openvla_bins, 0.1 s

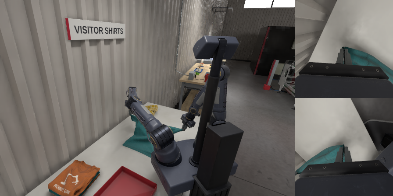R 293 251 1284, -22 78 58, 50 60 -62, 5. L -162 141 1493, -12 93 35, 99 10 10, 2. Base. Camera 889, 4 -92 -39

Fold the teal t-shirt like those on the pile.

126 122 121 125 128 128 15 127 122 121 127 128 129 0 128 128 128
